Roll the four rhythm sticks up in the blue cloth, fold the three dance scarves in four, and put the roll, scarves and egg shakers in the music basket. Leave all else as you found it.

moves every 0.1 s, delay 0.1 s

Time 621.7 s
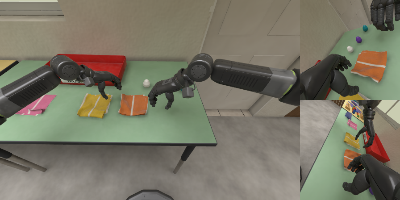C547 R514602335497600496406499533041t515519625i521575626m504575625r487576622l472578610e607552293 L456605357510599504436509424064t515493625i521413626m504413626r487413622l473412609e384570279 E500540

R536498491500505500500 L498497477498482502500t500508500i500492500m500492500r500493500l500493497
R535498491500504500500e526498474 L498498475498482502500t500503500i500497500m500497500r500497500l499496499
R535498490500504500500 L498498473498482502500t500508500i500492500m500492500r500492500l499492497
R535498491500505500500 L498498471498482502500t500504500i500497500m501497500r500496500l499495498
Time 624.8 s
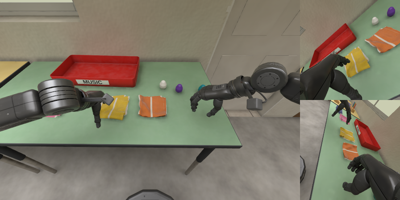C547 R553600326495600497414498550041t515519625i521575626m504575625r487576622l472578610e634554262 L453602326500600500499500400096t515512623i521396625m504394625r487393622l472396602e381566274 E500540

B506560499
B507564499
B507566500
B508569500
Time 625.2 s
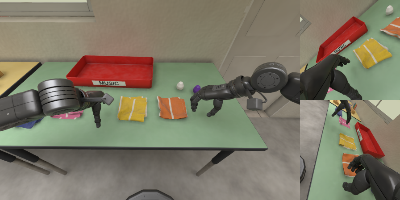C547 R553600326495600497414498550041t515519625i521575626m504575625r487576622l472578610e635554262 L453603326500600500499500400096t515512623i521396625m504394625r487393622l472396602e382566274 E500540

B508570499
B508572499
B507573499
B507571500
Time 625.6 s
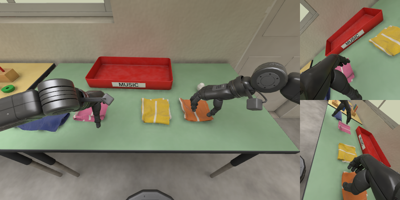C547 R553600326496600497414498550041t515519625i521575626m504575625r487576622l472578610e636554262 L453603326500600500499500400096t515512623i521396625m504394625r487393622l472396602e383566273 E500540

B508570500
B508570499
B507568499
B507564499
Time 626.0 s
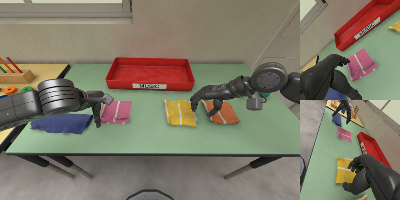C547 R553600325496600497414498550041t515519625i521575626m504575625r487576622l472578610e636554262 L453603326500600500499500400096t515512623i521396625m504394625r487393622l472396602e383566273 E500540

B507562500
B507559500
B506555499
B505550499
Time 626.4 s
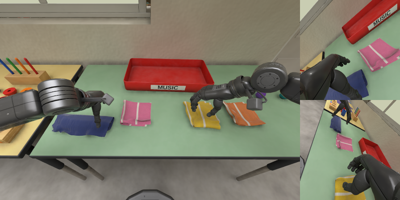C547 R553600326496600497414498550041t515519625i521575626m504575625r487576622l472578610e635554262 L453603326500600500499500400096t515512623i521396625m504394625r487393622l472396602e382566273 E500540

B505544500
B504540500
B503534499
B503528499
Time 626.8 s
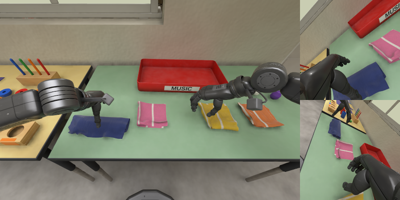C547 R553600325496600497414498550041t515519625i521575626m504575625r487576622l472578610e634554262 L453603326500600500499500400096t515512623i521396625m504394625r487393622l472396602e381566273 E500540

B503521500
B502515500
B501509500
hold
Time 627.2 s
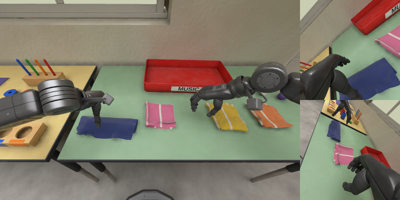C547 R553600326496600497414498550041t515519625i521575626m504575625r487576622l472578610e632554262 L453603326500600500499500400096t515512623i521396625m504394625r487393622l472396602e380566274 E500540

hold
hold
hold
hold
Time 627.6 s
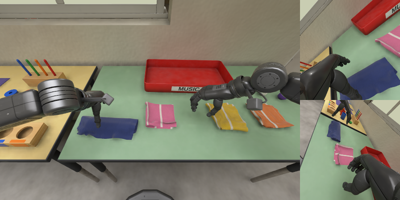C547 R553600326496600497414498550041t515519625i521575626m504575625r487576622l472578610e631554262 L453603326500600500499500400096t515512623i521396625m504394625r487393622l472396602e379566274 E500540

L499509499
L500518498500501500500
L499527496500502500500
L499529496500502500500
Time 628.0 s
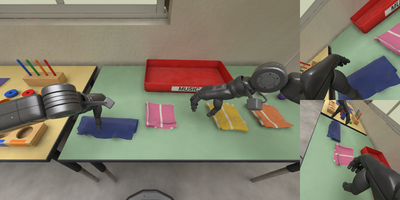C547 R553600326496600497414498550041t515519625i521575626m504575625r487576622l472578610e632554262 L453607326500600500498500400096t515512623i521396625m504394625r487393622l472396602e378567273 E500540

L499529497500502500500
L499525498500502500500
L499522499
L500519499
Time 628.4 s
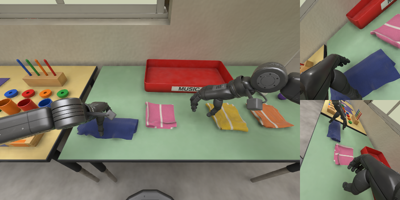C547 R553600326496600497414498550041t515519625i521575626m504575625r487576622l472578610e632554262 L452618325500600500496500400096t515512623i521396625m504394625r487393622l472396602e378572270 E500540

L500517500
L500515499
L500513499
L500510500
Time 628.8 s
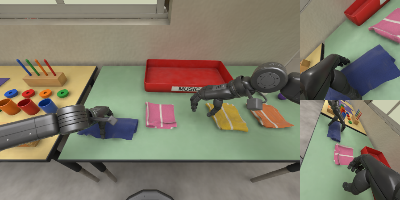C547 R553600326496600497414498550041t515519625i521575626m504575625r487576622l472578610e632554262 L452625324500600499495499400096t515512623i521396625m504394625r487393622l472396602e378575269 E500540

L500507500
hold
hold
hold
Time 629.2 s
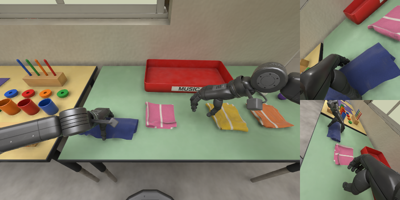C547 R553600326496600497414498550041t515519625i521575626m504575625r487576622l472578610e632554262 L452627325500600500496500400096t515512623i521396625m504394625r487393622l472396602e378576269 E500540

hold
hold
hold
L499501500
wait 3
L500501500t500498501i499500500r500504500l500503501
Lt500493502i500502501m500501500r500507500l500505503
Lt500496501m500502500r500501500l500501500
L500501499t500495501i500504501m500505500r500504500l500500501
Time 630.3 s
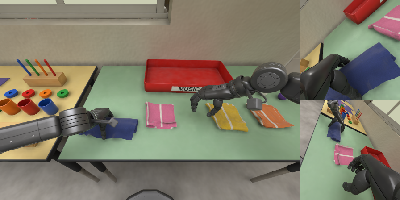C547 R553600326496600497414498550041t515519625i521575626m504575625r487576622l472578610e632554262 L452627325500600500496500400096t515507624i521398625m504395625r488398622l472399604e378576269 E500540

Lt500497500i500504500m500505500l500503501
Lm500505500l500502501
Lt500497501i500501500m500501500r500504500l500503502
Lt500488501i500505501m500503500r500504500l500503502
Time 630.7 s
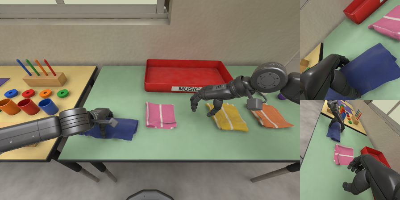C547 R553600326496600497414498550041t515519625i521575626m504575625r487576622l472578610e632554262 L452627325500600500496500400089t515504625i521402626m504400625r488401622l472401605e378576269 E500540

Lt501481501i500509501m500505500r500504500
L500501500t501481500i500509501
Lt501485499i500508500m500505500r500503500l500502501
Lt501487499i500509500m500506500r500505500l501504502
